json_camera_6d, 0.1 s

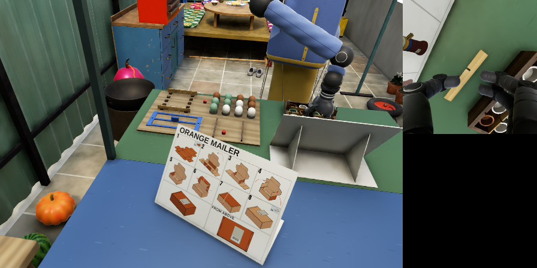R 544 -24 1318, -5 79 61, -32 -59 74, 36, tips 0 -30 159, 15 28 160, -15 28 160. Base. Camera 1604, 3 -81 -59
{"arm": {"position": [0.544, -0.024, 1.318], "rotation": [-0.945, 0.163, -0.284, -0.324, -0.593, 0.737], "gripper": 0.036, "thumb": [0.000, -0.030, 0.159], "index": [0.015, 0.028, 0.160], "middle": [-0.015, 0.028, 0.160]}, "base": [0.000, 0.000, 0.000]}

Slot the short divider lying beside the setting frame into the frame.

{"arm": {"position": [0.547, -0.023, 1.319], "rotation": [-0.986, 0.069, -0.154, -0.164, -0.606, 0.778], "gripper": 0.036, "thumb": [0.000, -0.031, 0.158], "index": [0.015, 0.029, 0.160], "middle": [-0.015, 0.028, 0.160]}, "base": [0.000, 0.000, 0.000]}
